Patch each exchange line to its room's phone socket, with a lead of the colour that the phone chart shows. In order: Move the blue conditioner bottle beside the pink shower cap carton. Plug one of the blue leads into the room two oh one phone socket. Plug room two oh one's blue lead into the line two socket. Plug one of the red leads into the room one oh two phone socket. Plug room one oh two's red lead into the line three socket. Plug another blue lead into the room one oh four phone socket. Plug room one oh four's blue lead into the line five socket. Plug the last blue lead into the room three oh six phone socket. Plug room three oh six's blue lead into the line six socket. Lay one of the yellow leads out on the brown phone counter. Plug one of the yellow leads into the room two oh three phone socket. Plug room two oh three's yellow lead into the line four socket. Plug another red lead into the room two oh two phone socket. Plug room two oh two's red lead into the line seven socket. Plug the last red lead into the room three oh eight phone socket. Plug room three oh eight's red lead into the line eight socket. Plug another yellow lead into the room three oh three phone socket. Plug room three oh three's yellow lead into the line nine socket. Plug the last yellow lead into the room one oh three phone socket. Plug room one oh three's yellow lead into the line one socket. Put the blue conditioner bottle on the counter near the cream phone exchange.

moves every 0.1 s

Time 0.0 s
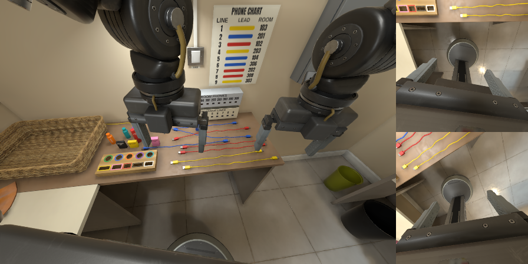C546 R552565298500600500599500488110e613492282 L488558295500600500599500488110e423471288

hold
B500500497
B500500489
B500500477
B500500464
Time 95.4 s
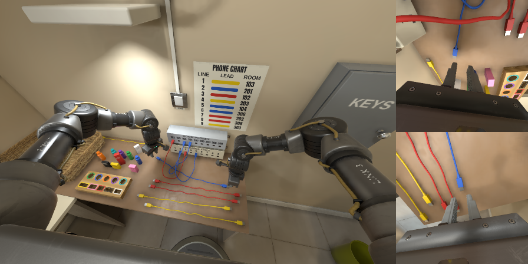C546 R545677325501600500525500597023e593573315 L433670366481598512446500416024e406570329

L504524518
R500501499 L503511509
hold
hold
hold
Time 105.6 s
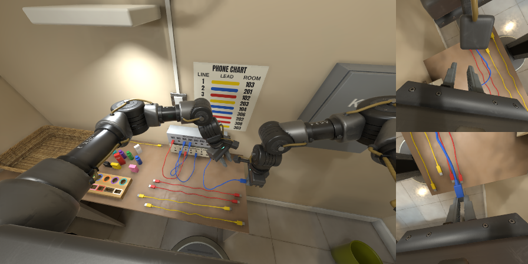C546 R559650314500600500517500599011e612552309 L536637331545588483432522430025e445570334

L511497483489485492500e486518498
L511496483489485492500e486519497
L510496483489485492500
L510495483489485492500
L511496483489484492500
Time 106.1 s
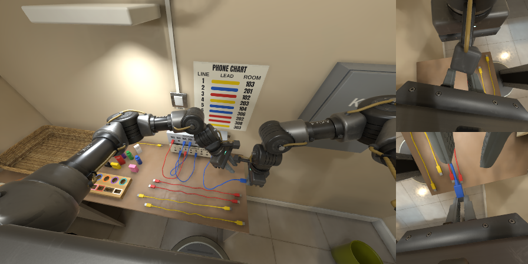C546 R559649314500600500517500599011e612552309 L542634322561577482456514411025e439580332

L511497484490484492500
L513503486490485493500
L514510488490486493500
L516520492491488493500
L516528495493490494500
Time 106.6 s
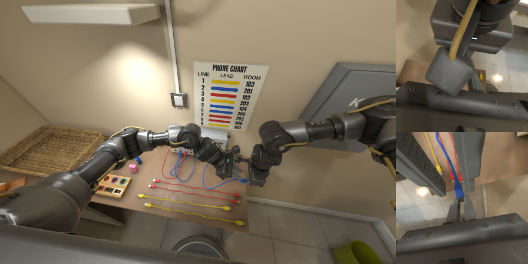C546 R559649314500600500517500599011e612552309 L549639316574566486480502402025e436595327

L514528498496494497500
L512523498
L509515499
L505511498
L502505499
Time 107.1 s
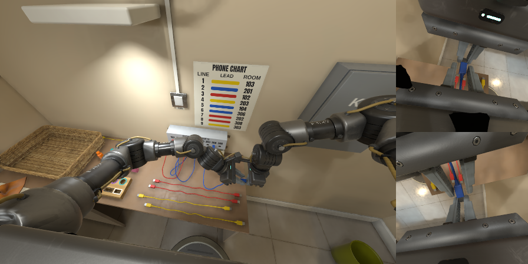C546 R559649314500600500517500599011e612552309 L553648316575565487483500401025e439603322

hold
hold
L500500500500500500475
L500500500
hold
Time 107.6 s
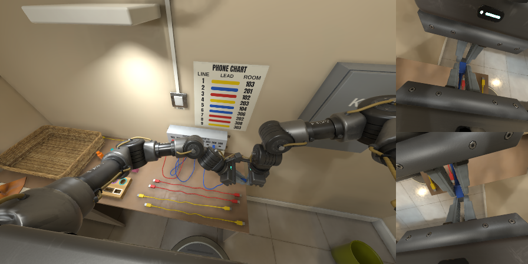C546 R559649314500600500517500599011e612552309 L553648315575565487483500401014e439603322

hold
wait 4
R500500499499499500516
hold
hold
R499500499500500500500
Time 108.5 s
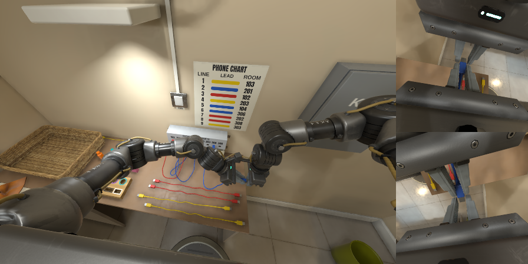C546 R559649314500600500516500599026e612552309 L553648316575565487483500401014e439603322

hold
hold
R503497500 L496500501
R508493499 L489500503500499500500
R515489497 L481500508500495500500
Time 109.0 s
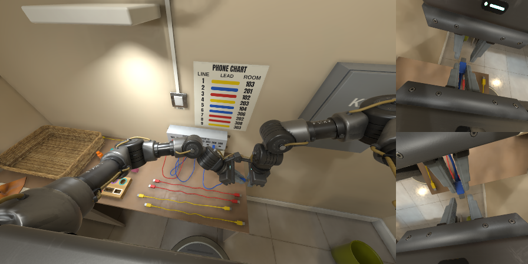C546 R560648314500600500517500599027e613551308 L552648316575565488484500401014e437603322

R522485496 L474500516500489500500
R526483495 L472500523500484500500
R528484495 L473500527500481500500e470504494
R526487495 L475500528500480499500e473503494
R522490496 L475500528500480499500e475504493
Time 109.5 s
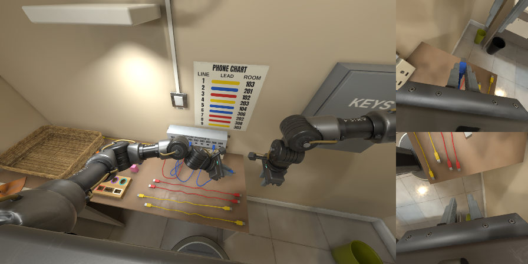C546 R571641312500600500516500599027e626545300 L540648326576565505507500400014e423605319

R515494497 L475500527500480500500e478506491
L474499527500481500500e481505491
L473500528500480500500e482504492
L473501528500480500500
L474500528501480500500
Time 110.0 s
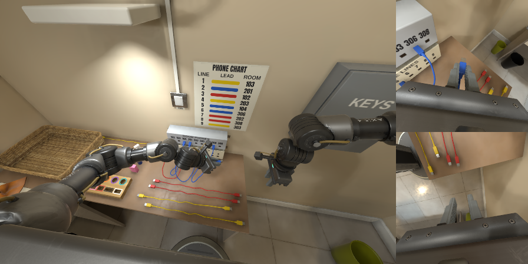C546 R576639311500600500516500599027e629544297 L526648341569565533543500410014e413608315

L474500527501480500500
L473500526500480500500
L472500527500480500500
L472500527500480500500
L474501526500480500500
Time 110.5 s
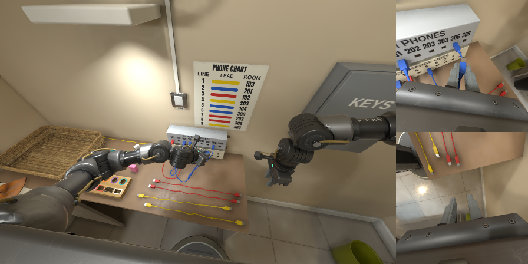C546 R576639311500600500516500599027e629544297 L512649354554564554571500429014e408610312

L477506524501480500500e498504495
L482517519501480500500e503508494
L489529513500481500500e509512493
L495538508500481500500e518513496
L500543505500482500500e525511499
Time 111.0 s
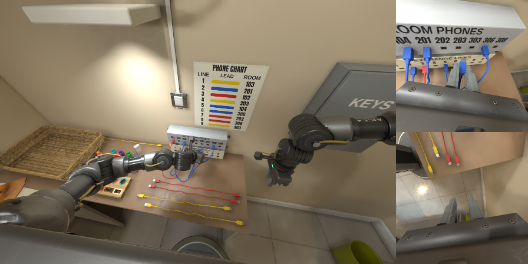C546 R576639311500600500516500599027e629544297 L504659363533564569590500457014e411614309

L501545503500482500500e530510501
L501542504501485500500
L501539503501488500500
L501533503500491500500
L501527502500493500500
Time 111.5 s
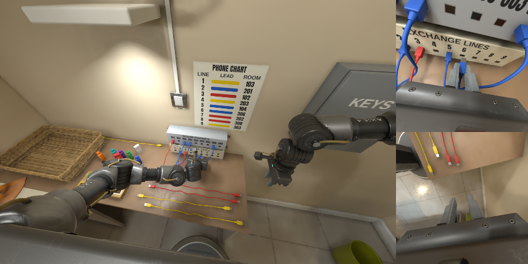C546 R576639311500600500516500599027e629544297 L504679365515564575598500480014e424619308

L501517502500496500500
hold
hold
hold
hold
L500500504
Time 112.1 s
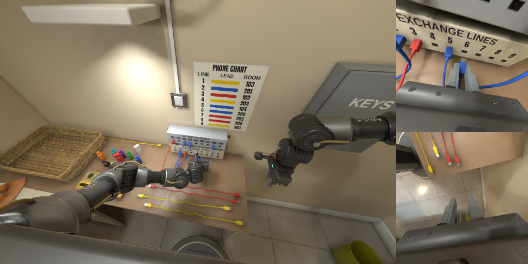C546 R576639311500600500516500599027e629544297 L505683365513564576599500484014e428621307

L501501509
L502501513
L502500513
L502499513
L502500513
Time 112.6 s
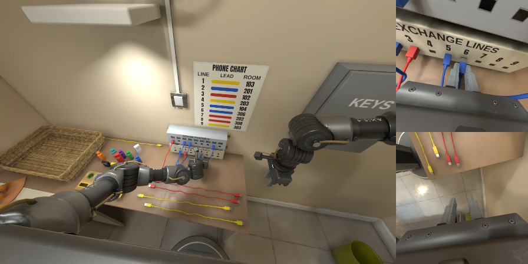C546 R576639311500600500516500599027e629544297 L505683371513564576599500484014e430621307

L502500513
L502500513
L502500514e506496504
L502500514
hold
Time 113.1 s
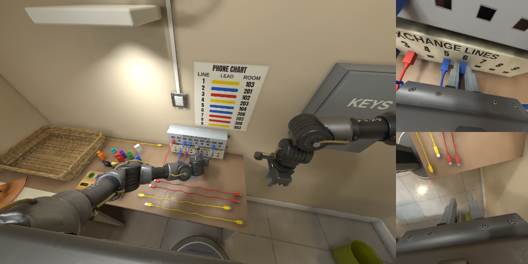C546 R576639312500600500516500599027e629544298 L506684375512565575599500484014e432621309

hold
L501500510
L500500506
L500500502
L499501498
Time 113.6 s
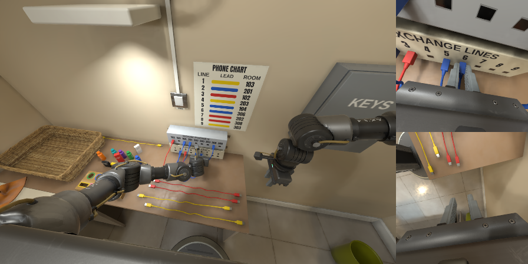C546 R576639311500600500516500599027e629544297 L506684374512565575599500484014e431621308

hold
hold
L500500498
hold
hold
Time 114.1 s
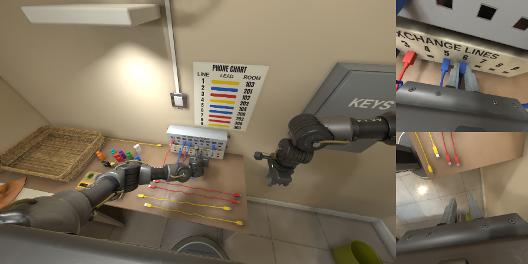C546 R576639311500600500516500599027e629544297 L506684373513564576599500484014e431621307

L499500498500500500510
hold
hold
L500500499
R500500500500500500496 L500497496
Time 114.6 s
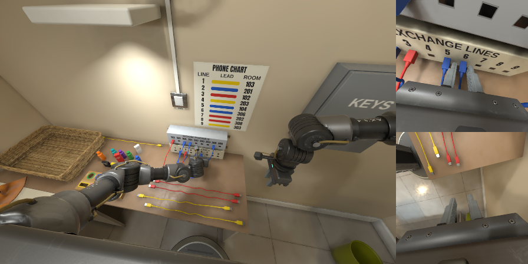C546 R576639311500600500516500599027e629544297 L506684373513564576599500484024e430621307

R500499500 L499492490
L498482485500504500500
R499498499 L499473482501511500500
R499498498 L500468483502517499500e465484509
L501469486502520499500
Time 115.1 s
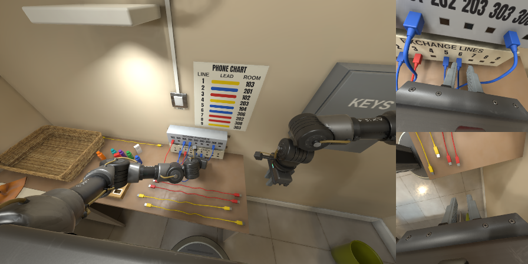C546 R576639311500600500516500599023e629544297 L505672365525563574595500468024e421617309

R500499498 L502470489502521499500
R500498498 L503471490502521499500
R500497497 L503471490502521498500
R499496497 L503471489502522498500e473476508
R498496496 L501471490502522499500
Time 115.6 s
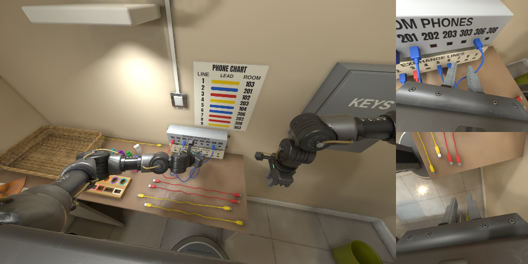C546 R576637310500600500516500599023e629543297 L507658360552559562577500436024e405608312

R498496496 L498472491501521500500
R499496496 L491475494500520502500
R499495496 L482477498499520506500
R499494495 L470482503498518510500
R498494494 L461486508496516513500e481453512
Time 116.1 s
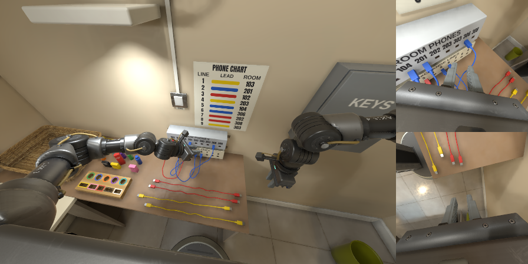C546 R575635308500600500517500599023e629541296 L498647358563565542552505415024e394592316

R498494494 L454489511496514516500
R498494494 L451490513496513517500
R499494495 L450491514496512517500
R499494495 L450491514495512517500
R499495495 L449491515495512518500
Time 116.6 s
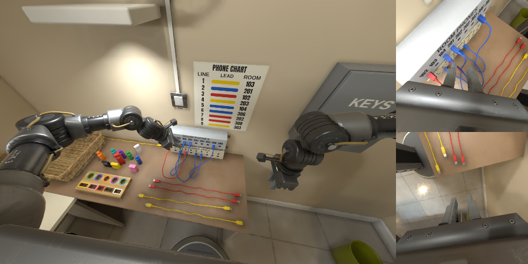C546 R574632305500600500516500599023e629539296 L474642364550584524529510405024e386572319

R499495495e497492501 L450490514496513518500e500466508
R499496495e496493501 L450490514496513517500e503467508
R499496496 L449490515496513517500
R499496496 L449490515496512518500
R499496497 L449489515497512518500
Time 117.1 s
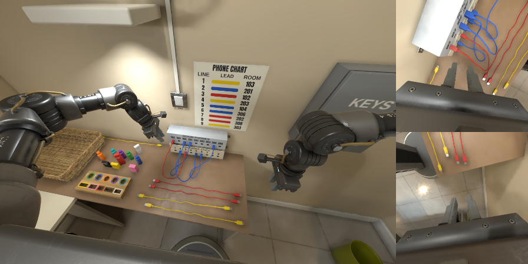C546 R574630303500600500517500599023e629536296 L449637371527596509505508400024e388557322

L450490516497513518500
R500499498 L450491517496513517500e522469511
R500498499 L456499524496511516540
R500498499 L464510535498509514540
R500500499 L478520536499507510540
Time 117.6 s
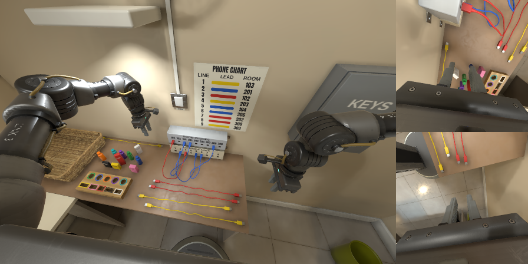C546 R574630302500600500516500599023e629536296 L428638383503600500485501401041e400548329

R500499499 L491520530500504505540
L499514519500501502540
L501507508501500501534
L500501502
hold
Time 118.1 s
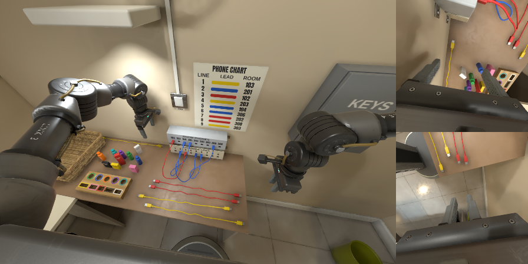C546 R573630302500600500516500599023e628536296 L427642389500600500483500401096e411553333

hold
hold
hold
hold
hold
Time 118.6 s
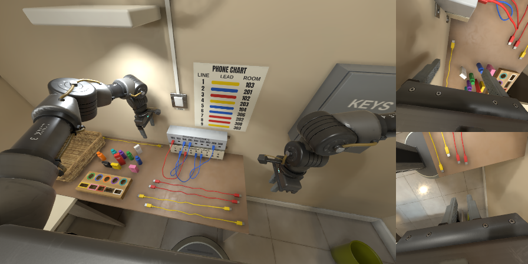C546 R573630302500600500516500599023e628536296 L427642389500600500483501401096e411553332

hold
hold
R500502500e498503500 L500502500e501500500
R500506500e498507500 L500506500e501505500
R500513500e499513500 L500512500e501512500
